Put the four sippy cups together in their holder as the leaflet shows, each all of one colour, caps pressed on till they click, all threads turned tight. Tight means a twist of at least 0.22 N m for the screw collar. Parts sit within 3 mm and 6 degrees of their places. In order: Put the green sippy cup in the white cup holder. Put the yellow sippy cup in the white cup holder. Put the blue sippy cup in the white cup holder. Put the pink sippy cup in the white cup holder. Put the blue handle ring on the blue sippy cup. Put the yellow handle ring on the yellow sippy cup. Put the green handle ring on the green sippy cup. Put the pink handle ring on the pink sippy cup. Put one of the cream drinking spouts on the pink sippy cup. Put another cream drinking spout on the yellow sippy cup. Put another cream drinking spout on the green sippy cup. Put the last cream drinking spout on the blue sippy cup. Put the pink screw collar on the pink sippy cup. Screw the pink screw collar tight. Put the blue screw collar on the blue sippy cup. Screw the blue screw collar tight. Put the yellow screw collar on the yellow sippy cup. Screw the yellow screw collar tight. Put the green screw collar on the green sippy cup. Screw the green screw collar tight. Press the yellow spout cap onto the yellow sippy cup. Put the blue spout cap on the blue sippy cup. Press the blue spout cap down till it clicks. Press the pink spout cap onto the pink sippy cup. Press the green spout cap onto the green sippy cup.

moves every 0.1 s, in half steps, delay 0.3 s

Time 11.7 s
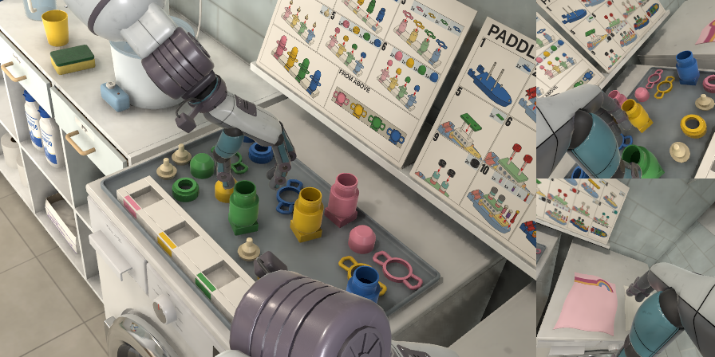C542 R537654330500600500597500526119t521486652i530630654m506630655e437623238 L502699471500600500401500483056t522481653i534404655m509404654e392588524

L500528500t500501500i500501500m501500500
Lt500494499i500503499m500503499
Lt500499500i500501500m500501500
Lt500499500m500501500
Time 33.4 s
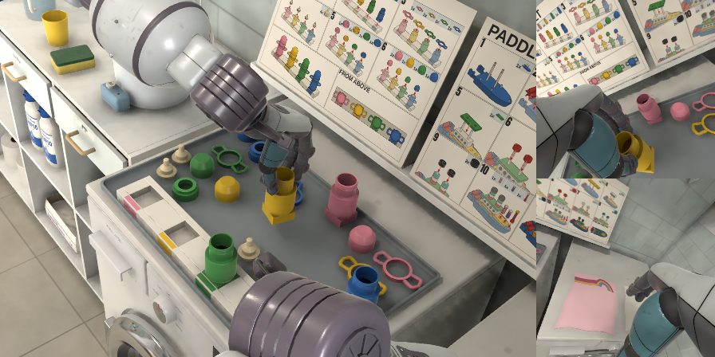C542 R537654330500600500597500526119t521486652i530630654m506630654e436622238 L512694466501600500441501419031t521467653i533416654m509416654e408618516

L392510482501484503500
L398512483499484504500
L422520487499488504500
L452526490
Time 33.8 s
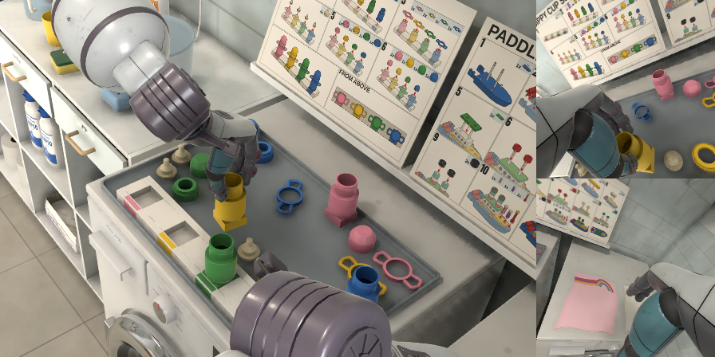C542 R537654331500600500597500526119t521486652i530630654m506630654e436622238 L491695462502600501450501414031t521468653i534416655m509416654e400619523

L477522495501496503500
hold
hold
hold
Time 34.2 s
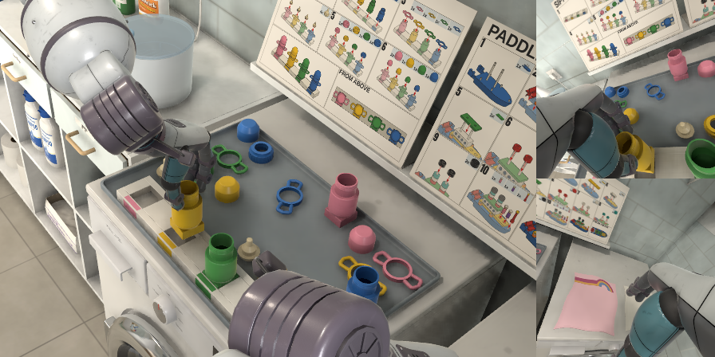C542 R537653331500600500597500526119t521486652i530630654m506630654e436622238 L475699459501600501457501410031t521468653i534416655m509416654e396622526

L496504499500496500500
L494510498501494498500e504502498
L496522499e505508496
L500528500e505510496
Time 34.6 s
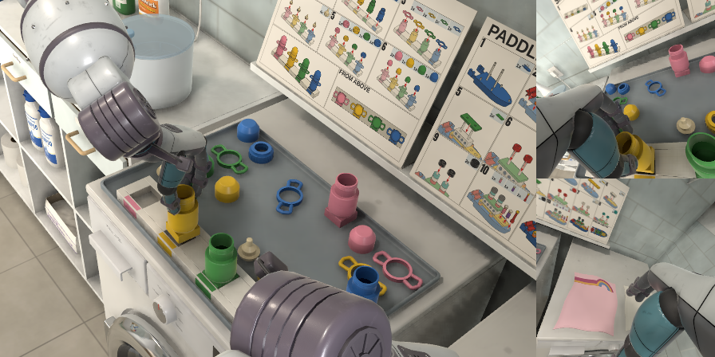C542 R537654331500600500597500526119t521486652i530630654m506630654e436622238 L474700459500600501458501409031t521468653i534416655m509416654e396622525

L500524500e504508498
hold
hold
hold
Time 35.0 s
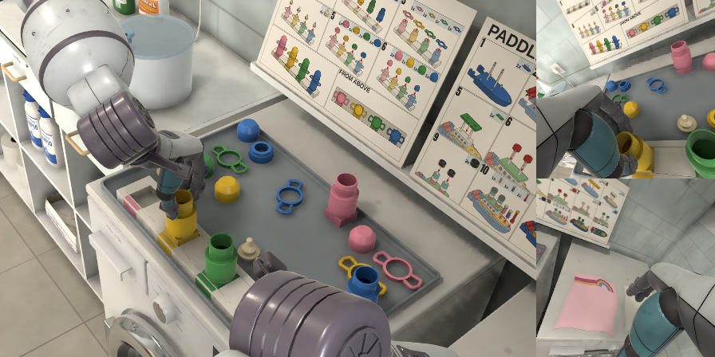C542 R537654331500600500597500526119t521486652i530630654m506630654e436622238 L473703459501600501460502408031t521468653i534416655m509416654e397624525

Lt502488497i499506498m499505498
L500498500t501496499i500502499m500502499
Lt500501500i500499500m500499500
hold
Li500499500m500499500
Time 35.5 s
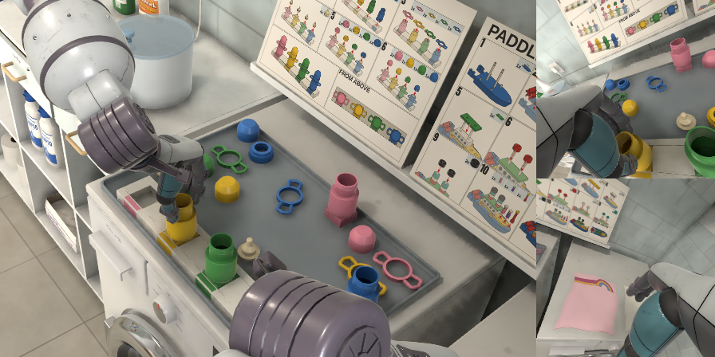C542 R537654331500600500597500526119t521486652i530630654m506630654e436622238 L473705459501600501460502408031t521468653i534416654m509416654e397624525

L500494500t500501500i500499500m500499500
L504474498t500503500i500497500m500497500
L512454493t500507500i500493500m500493500
L539450480500502500500t500509500i500491500m500490500
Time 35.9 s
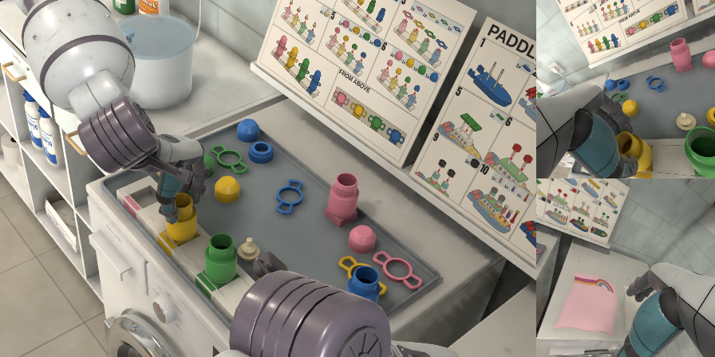C542 R537654331500600500597500526119t521486652i530630654m506630654e436622238 L473704459501600501460502408035t521470653i534415655m509415654e397624525

L568464466i500493500
L591482457500504500500i500496500
L600496453500506500500
L602502454500506500500
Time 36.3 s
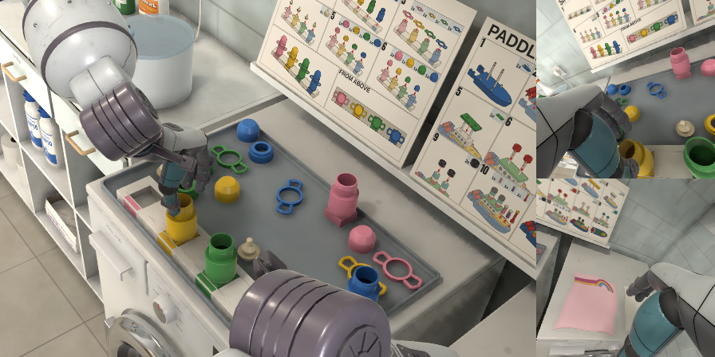C542 R537653331500600500597500526119t521486652i530630654m506630654e436622238 L476697458501600501460502408048t521476653i534408655m509408654e399621523

L600504453
L600504453499504497500
L600504451499506497500
L600504453499506497500
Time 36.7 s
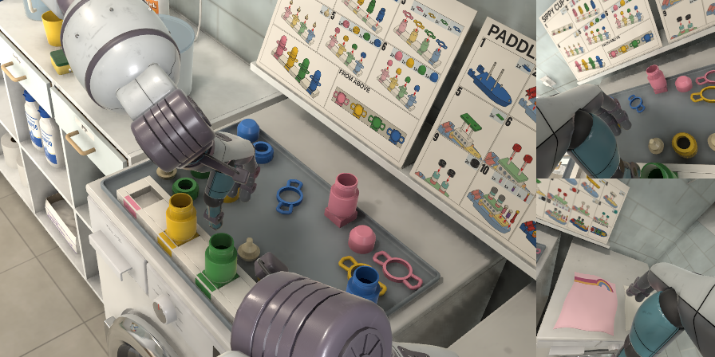C542 R537654330500600500597500525119t521486652i530630654m506630654e436622238 L495695449500600501457501410055t521480653i534404655m509404654e413620512

L600504453501506498500
L600504453501506498500
L600504453
L599506455499504497500
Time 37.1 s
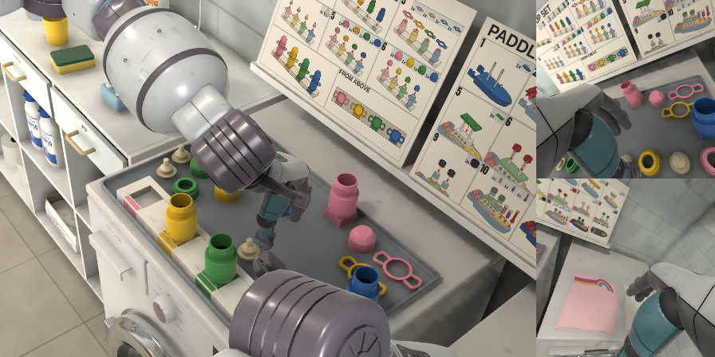C542 R537654331500600500597500525119t521486652i530630654m506630654e436622238 L518696438500600500454500411055t521480653i534404655m509404654e428621493

L595508454499506497500
L574516465
L548522479
L523518494
